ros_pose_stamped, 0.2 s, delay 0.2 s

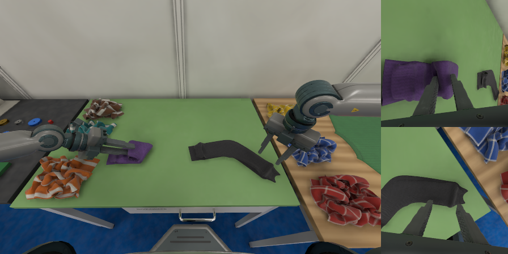R 406 -298 908, 0 0 -100, -70 -72 0, 56. L 472 269 846, 30 -64 -71, 29 -64 71, 30. Base. Head 0 48. Camera 133 1 1372, 67 0 -75, 0 -100 0
right_pose: {position: {x: 0.4060, y: -0.2977, z: 0.9078}, orientation: {x: 0.926, y: -0.377, z: -0.001, w: 0.000}}
right_gripper: {position: 0.0561}
left_pose: {position: {x: 0.4719, y: 0.2686, z: 0.8464}, orientation: {x: 0.903, y: 0.194, z: 0.083, w: 0.375}}
left_gripper: {position: 0.0299}
base: {forward: 0.0000, left: 0.0000, turn_left: 0.000}
head: {pan: 0.001, tilt: 0.838}

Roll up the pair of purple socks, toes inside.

right_pose: {position: {x: 0.4059, y: -0.2976, z: 0.9079}, orientation: {x: 0.926, y: -0.377, z: -0.001, w: 0.000}}
left_pose: {position: {x: 0.4615, y: 0.2912, z: 0.8533}, orientation: {x: 0.913, y: 0.196, z: 0.077, w: 0.349}}
